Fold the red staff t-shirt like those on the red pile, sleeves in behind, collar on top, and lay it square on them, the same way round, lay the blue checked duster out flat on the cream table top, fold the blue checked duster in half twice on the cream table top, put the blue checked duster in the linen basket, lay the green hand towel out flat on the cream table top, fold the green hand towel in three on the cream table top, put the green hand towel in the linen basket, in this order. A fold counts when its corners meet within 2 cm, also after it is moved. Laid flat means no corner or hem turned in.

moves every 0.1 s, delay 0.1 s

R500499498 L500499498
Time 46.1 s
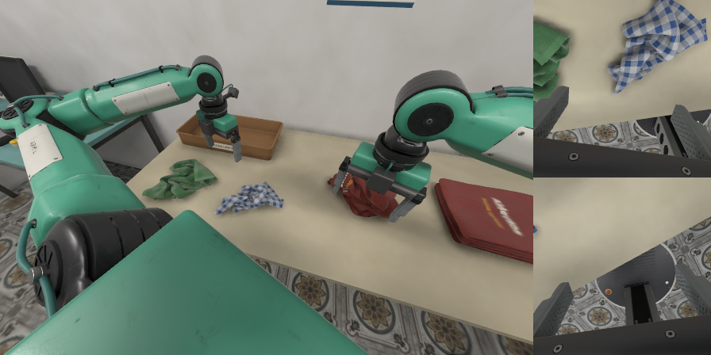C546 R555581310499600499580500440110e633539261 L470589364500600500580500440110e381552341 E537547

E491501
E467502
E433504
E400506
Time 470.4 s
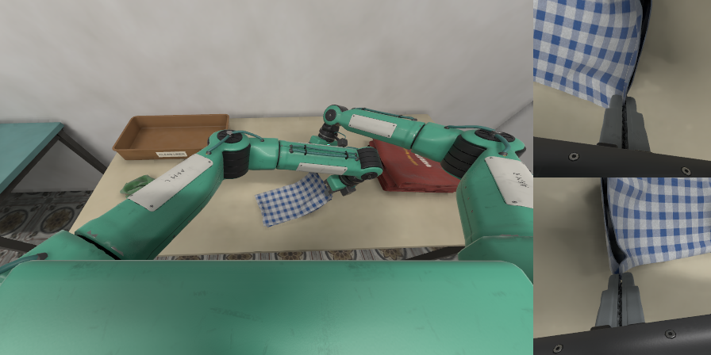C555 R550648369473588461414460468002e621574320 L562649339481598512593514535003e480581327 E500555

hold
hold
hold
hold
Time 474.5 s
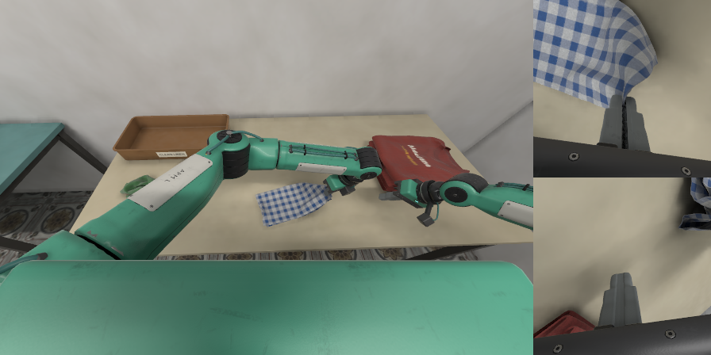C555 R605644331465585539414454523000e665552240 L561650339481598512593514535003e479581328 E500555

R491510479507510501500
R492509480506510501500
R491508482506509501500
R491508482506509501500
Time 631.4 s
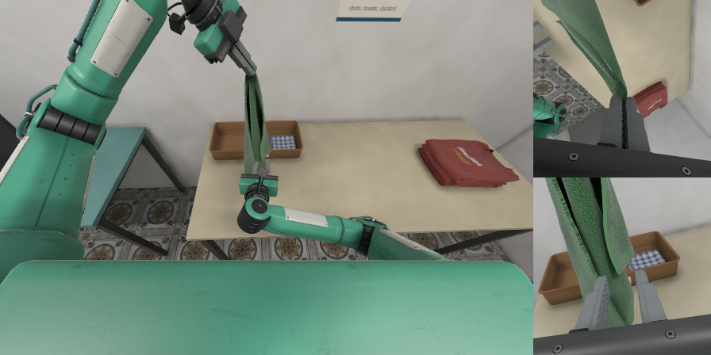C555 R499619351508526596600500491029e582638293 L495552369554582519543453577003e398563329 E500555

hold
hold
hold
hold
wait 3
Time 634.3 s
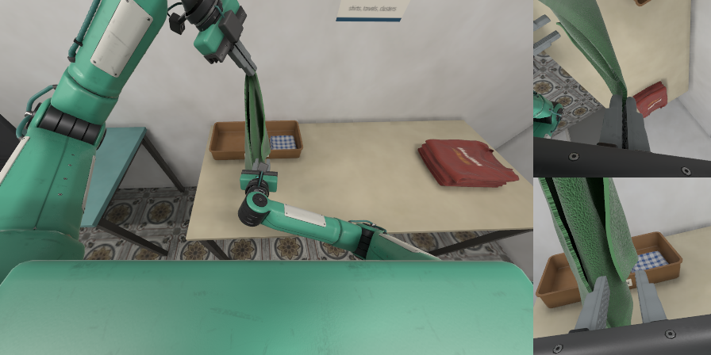C555 R499621357508526596600500491029e581640290 L495552369554582519543453577003e398563329 E500555

R502501509
R502502507
R501501505
R501500502
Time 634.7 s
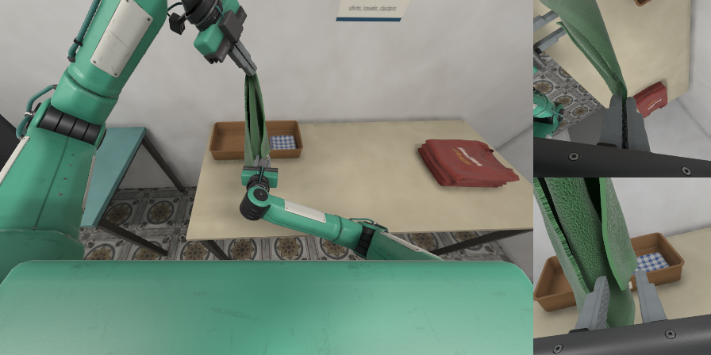C555 R500623361508526596600500491029e582639291 L495553369554582519543453577003e397563329 E500555

hold
hold
hold
hold
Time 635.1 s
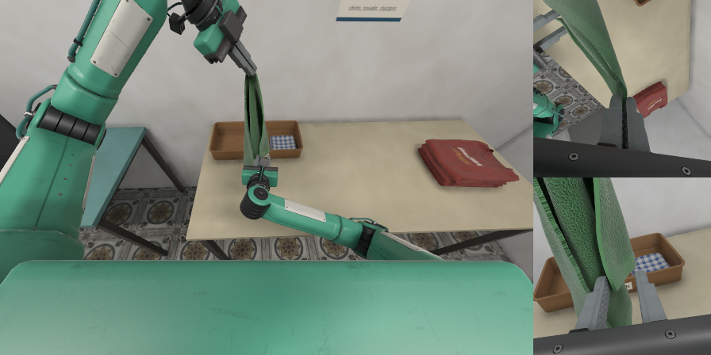C555 R500623361508526596600500491029e582639292 L495552369554582519543453577003e397563329 E500555

hold
hold
hold
hold
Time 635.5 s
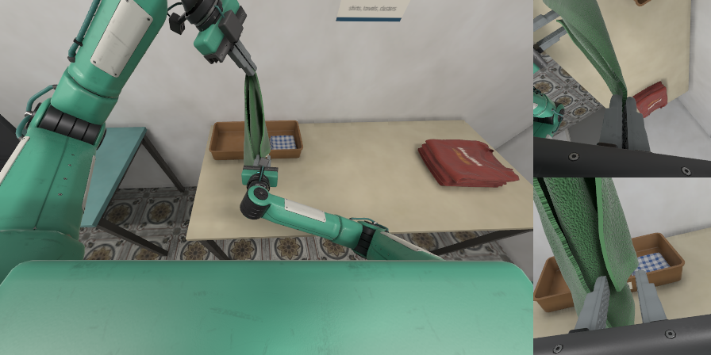C555 R500623361508526596600500491029e582639292 L495552369554582519543453577003e397563329 E500555

hold
hold
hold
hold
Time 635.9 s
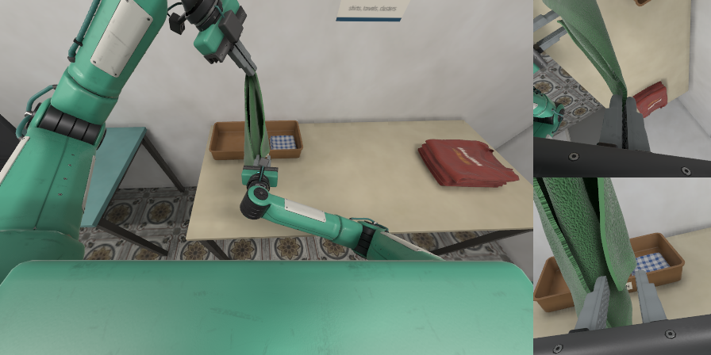C555 R500623361508526596600500491029e582639292 L495552369554582519543453577003e397563329 E500555

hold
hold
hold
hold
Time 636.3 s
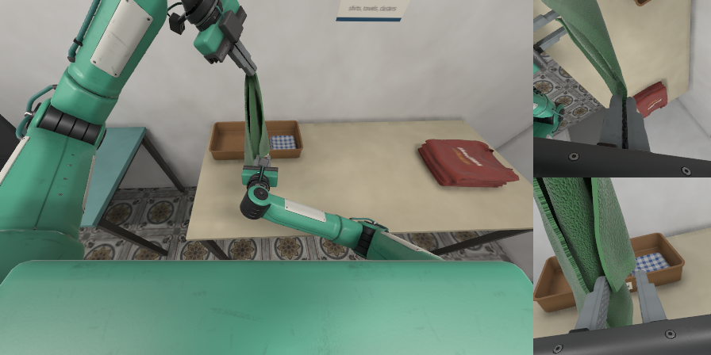C555 R500623361508526596600500491029e582639292 L495552369554582519543453577003e397563329 E500555

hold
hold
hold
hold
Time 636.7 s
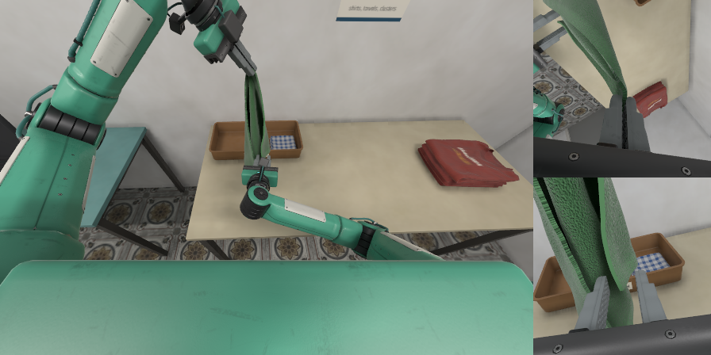C555 R500623361508526596600500491029e582639292 L495552369554582519543453577003e397563329 E500555

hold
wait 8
R500499499500500500472
hold
R501499499
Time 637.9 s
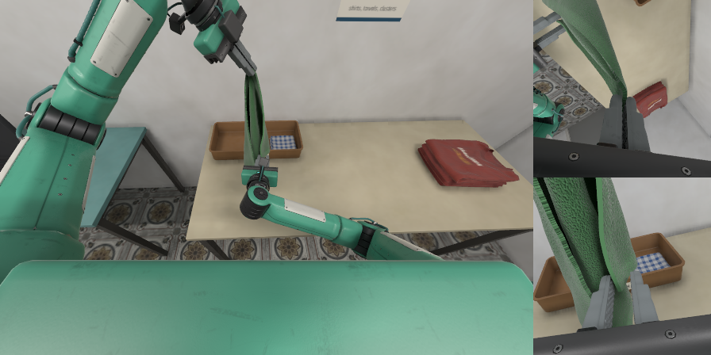C555 R500623361508526596600500491008e582639292 L495552369554582519543453577003e397563329 E500555

hold
hold
hold
hold
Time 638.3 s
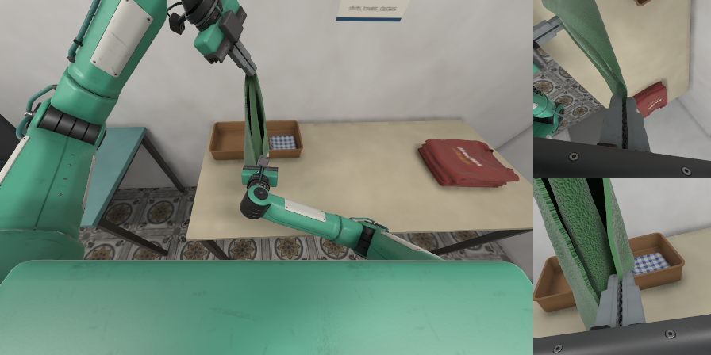C555 R500623361508526596600500491003e582639292 L495552369554582519543453577003e397563329 E500555

hold
hold
hold
hold
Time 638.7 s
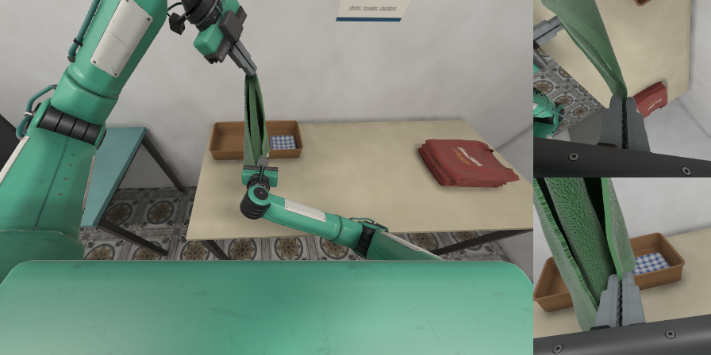C555 R500623361508526596600500491003e582639292 L495552369554582519543453577003e397563329 E500555

hold
hold
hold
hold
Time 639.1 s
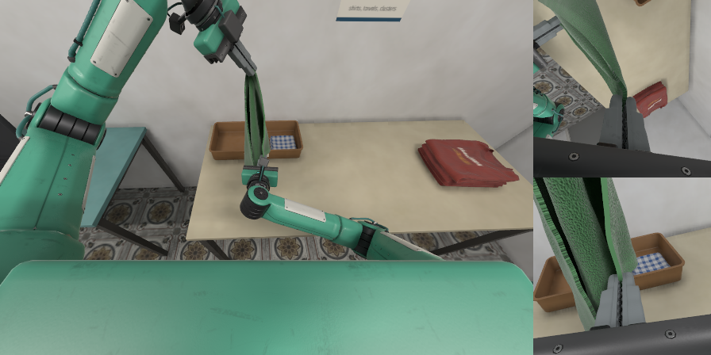C555 R500623361508526596600500491003e582639292 L495552369554582519543453577003e397563329 E500555

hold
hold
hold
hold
